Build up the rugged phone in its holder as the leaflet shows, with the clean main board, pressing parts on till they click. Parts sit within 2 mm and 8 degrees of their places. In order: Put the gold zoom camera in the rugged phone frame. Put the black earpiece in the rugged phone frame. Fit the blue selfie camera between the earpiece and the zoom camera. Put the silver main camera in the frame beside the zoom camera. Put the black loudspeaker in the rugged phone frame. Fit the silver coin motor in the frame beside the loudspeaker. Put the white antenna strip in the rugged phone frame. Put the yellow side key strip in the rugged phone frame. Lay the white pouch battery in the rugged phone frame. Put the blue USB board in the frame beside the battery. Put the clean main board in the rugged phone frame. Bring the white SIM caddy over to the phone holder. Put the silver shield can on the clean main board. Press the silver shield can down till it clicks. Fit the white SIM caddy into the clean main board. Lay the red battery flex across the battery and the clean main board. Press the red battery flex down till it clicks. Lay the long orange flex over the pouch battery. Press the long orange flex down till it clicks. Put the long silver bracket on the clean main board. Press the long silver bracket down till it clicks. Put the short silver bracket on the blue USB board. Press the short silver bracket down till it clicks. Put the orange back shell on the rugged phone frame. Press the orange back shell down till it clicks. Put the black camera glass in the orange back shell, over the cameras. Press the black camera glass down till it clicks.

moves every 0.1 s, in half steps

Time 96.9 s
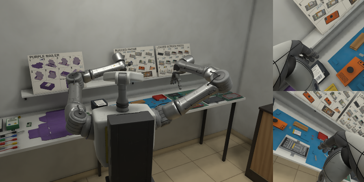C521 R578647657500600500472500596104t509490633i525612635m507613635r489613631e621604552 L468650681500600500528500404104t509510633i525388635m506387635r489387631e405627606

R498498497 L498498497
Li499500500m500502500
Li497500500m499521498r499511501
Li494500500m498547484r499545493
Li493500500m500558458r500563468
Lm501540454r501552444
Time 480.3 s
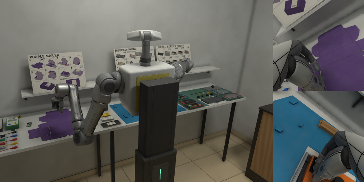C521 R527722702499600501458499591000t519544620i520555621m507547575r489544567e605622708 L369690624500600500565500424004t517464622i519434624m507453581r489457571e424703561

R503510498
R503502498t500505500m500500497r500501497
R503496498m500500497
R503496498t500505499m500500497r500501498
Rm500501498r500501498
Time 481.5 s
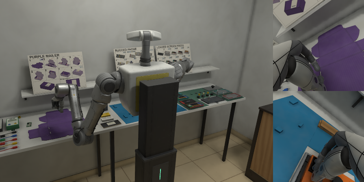C521 R527720702500600500458500591000t519544622i520556623m507548569r489546562e605621708 L369690624500600500565500424004t517464622i519434624m507453581r489457571e423703561

R512452504500502500500t496477505i497528506m500499504r500497507
R531436513500504500500t495473504i496531505m499499508r500498508e541440482 Le499500503
R552430528500506500500t497480501i498520502m499500507e566426466
R574432542500508500500t498489500e584418446
R588438549500512500500t499496500e589422431
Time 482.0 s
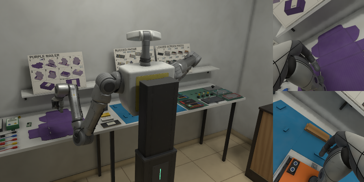C521 R535707706500600500461499592035t514516627i516588629m506547579r489543571e619605701 L369690624500600500565500424004t517464622i519434624m507453581r489457571e424703561

R595446552500512500500e585430422
R597454555500512500500t500499501
R600460556500514500500
R595466552500514500500
R584472547500512500500
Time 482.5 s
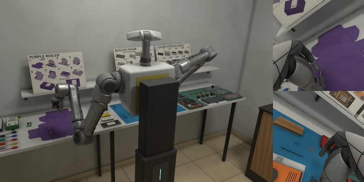C521 R563693722499600500473500596038t513513628i516589629m506547580r489544571e639591679 L369690624500600500565500424004t517464622i519434624m507453581r489457571e423703561

R566480538502508499500
R549486527502506499500
R530492516
R511494505
hold
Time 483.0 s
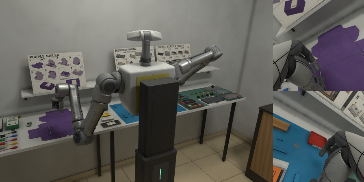C521 R574690729499600500477500597039t513513628i516589629m506547580r489544571e644588671 L369690624500600500565500424004t517464622i519434624m507453581r489457571e423703562

R501498497
hold
hold
hold
hold
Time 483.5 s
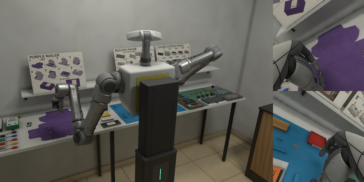C521 R574690729500600500477500597039t513513628i516589629m506547580r489544571e644588671 L369690624500600500565500424004t517464622i519434624m507453581r489457571e423703562

hold
hold
hold
hold
hold
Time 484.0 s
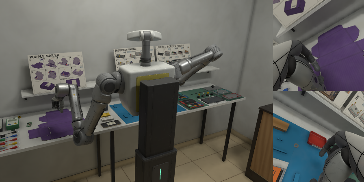C521 R574690729500600500477500597039t513513628i516589629m506547580r489544571e644588671 L369690624500600500565500424004t517464622i519434624m507453581r489457571e423703561

done
